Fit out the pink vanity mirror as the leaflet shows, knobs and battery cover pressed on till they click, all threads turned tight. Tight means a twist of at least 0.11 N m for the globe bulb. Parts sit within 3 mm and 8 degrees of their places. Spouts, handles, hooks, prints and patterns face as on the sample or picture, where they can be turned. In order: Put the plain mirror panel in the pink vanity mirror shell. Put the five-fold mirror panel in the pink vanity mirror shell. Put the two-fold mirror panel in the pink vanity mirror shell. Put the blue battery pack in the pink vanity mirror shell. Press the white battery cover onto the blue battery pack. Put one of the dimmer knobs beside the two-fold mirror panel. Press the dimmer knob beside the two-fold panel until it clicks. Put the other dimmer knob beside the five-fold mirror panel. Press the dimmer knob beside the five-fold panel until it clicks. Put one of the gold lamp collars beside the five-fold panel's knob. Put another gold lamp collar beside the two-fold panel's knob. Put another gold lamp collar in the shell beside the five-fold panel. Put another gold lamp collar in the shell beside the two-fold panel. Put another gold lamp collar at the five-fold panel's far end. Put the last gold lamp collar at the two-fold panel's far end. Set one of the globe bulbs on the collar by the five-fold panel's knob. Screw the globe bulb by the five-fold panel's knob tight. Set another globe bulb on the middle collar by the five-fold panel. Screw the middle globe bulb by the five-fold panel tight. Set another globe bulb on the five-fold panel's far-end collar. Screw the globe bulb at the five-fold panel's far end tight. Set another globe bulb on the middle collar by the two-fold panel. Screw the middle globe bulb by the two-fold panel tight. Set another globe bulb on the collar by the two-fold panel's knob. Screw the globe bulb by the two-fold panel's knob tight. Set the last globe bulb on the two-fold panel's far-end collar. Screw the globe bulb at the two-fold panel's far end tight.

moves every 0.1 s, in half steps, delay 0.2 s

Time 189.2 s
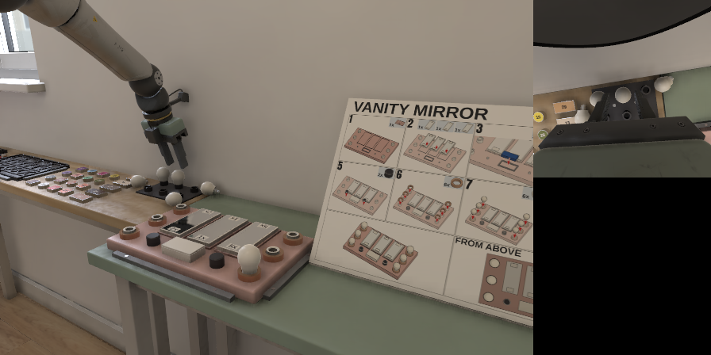C518 R438572499518595526581500441044e398475409

R500514500
R500528498
R500536498
R502534500
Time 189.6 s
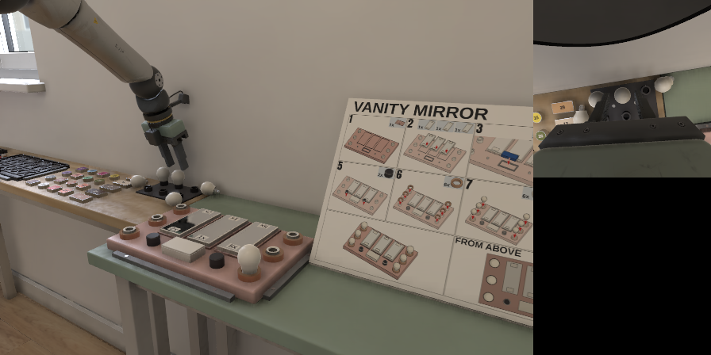C518 R438575498518595525581500441044e399476409

R502528500
R500518500
R498508500
hold
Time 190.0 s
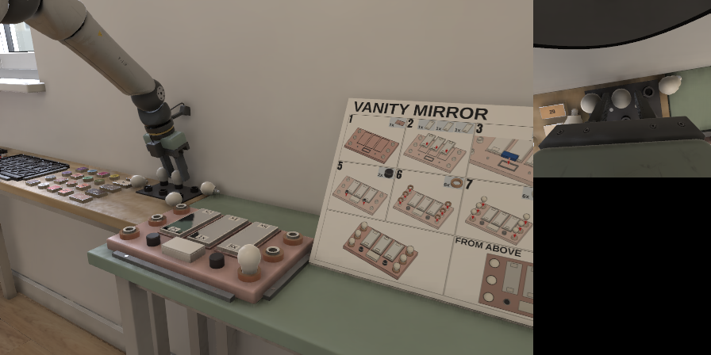C518 R438581498518595526581500441044e399479411

hold
hold
R500500500500500500494
hold
hold
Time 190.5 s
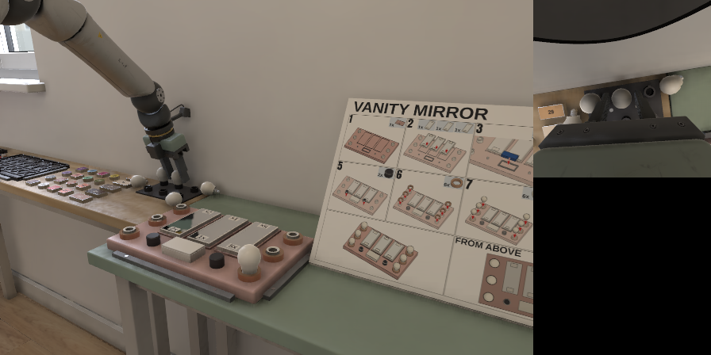C518 R438582498518595526581500441043e399479411

R500500500500500500494
hold
R500500500500500500494
hold
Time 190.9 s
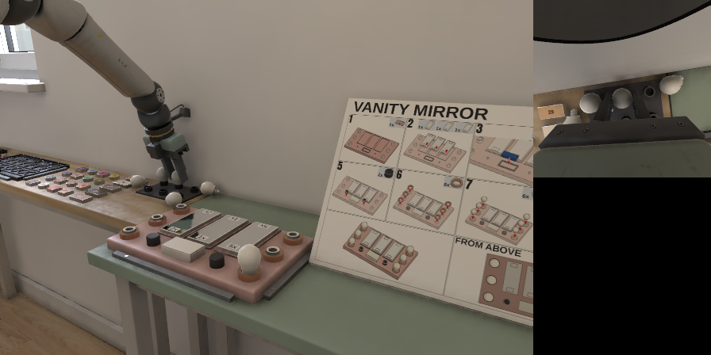C518 R438582498518595526581500441034e399479411

hold
R500486500
R502460500
R508438487
R521426467
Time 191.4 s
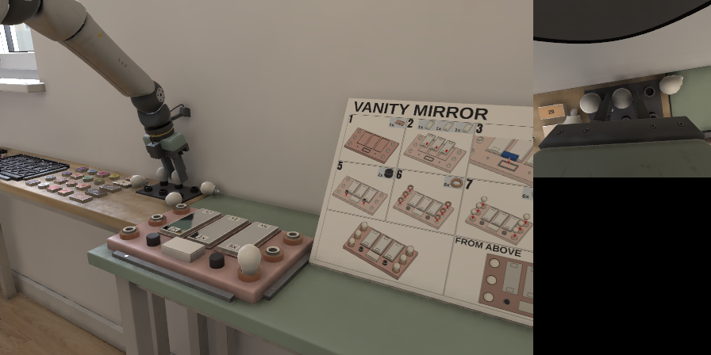C518 R438579498518595526581500441033e399477410

R537438439
R555468413
R563492398
R566498392
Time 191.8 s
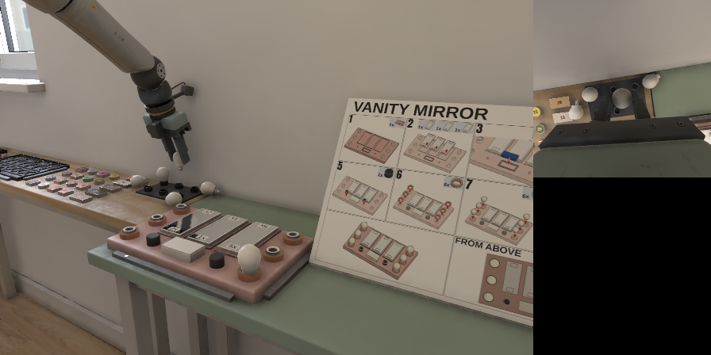C518 R444566488518595526581500441033e402465399

R568500390
R568500390
R568500390
R566500392
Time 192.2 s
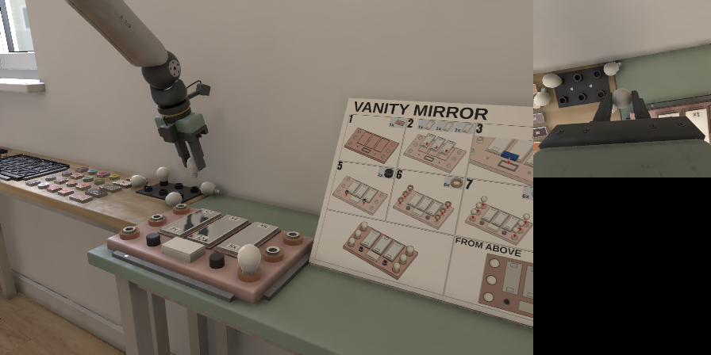C518 R459565465518595526581500441033e410456385

R566500392e530478444
R566500392e530482442
R568500390
R568500390
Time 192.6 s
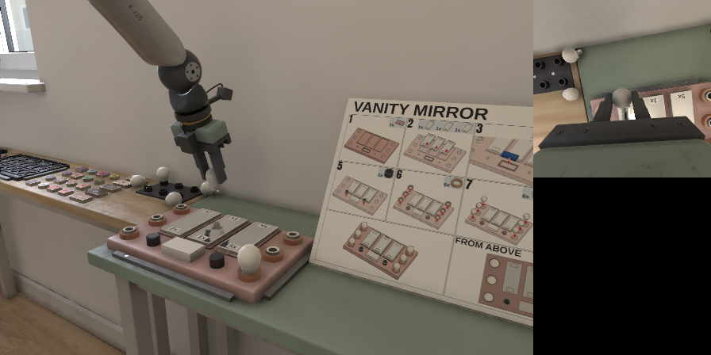C518 R473565441518595526581500441033e417451372

R566500392
R566500392
R565502396
R560504403
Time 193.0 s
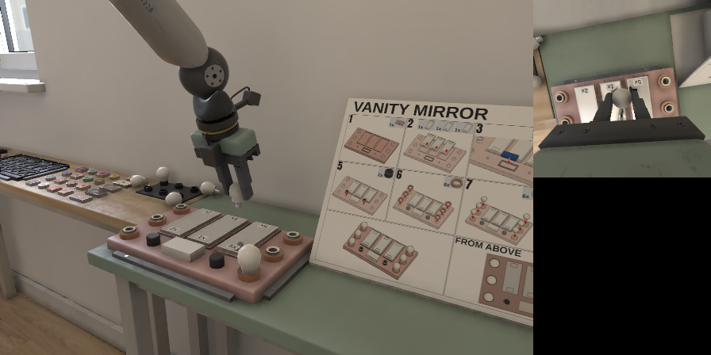C518 R488565416518595526581500441033e425449357

R545514426
R526530457
R512532484
R505520497
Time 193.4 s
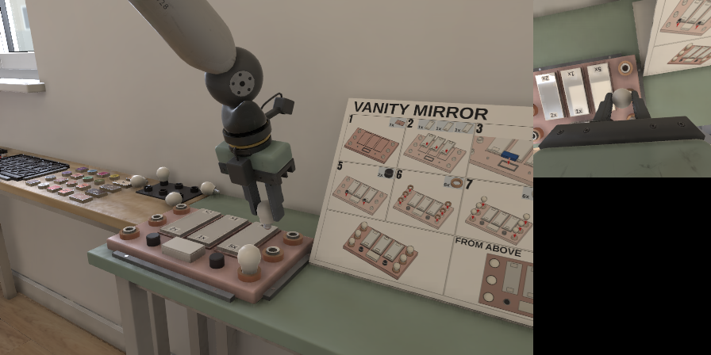C518 R499568398518595526581501441033e432452348

R498510500
hold
R500502500
hold
